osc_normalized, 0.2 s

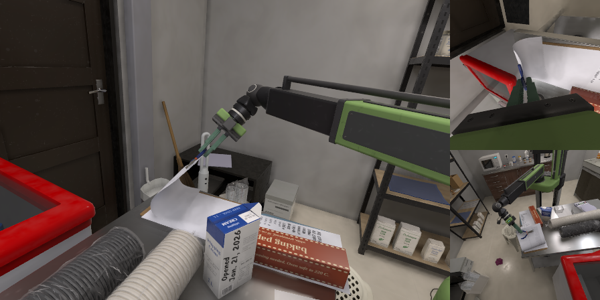R 756 310 971, -7 68 -73, -47 -66 -58, 11. Camera 29 512 1263, 88 -33 -35, -32 -94 8

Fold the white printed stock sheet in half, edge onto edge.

[-0.024, -0.037, 0.104, 0.133, -0.101, 0.001, 1.00]
